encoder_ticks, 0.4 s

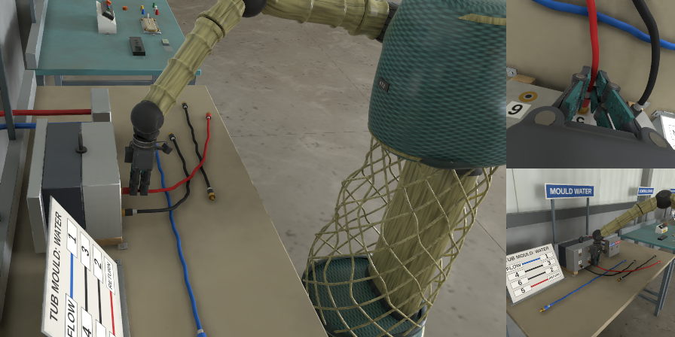R joints 100 3 41 63 -58 -51 46, 930 23 67, 10 0 -99, 1 100 0, 12. Torso joints 768. Camera 1036 1191 925, -30 -78 -54, -95 28 12
3185,2088,2513,2761,1385,1473,2574,12,768

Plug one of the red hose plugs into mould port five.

3185,2090,2516,2766,1381,1471,2576,32,768
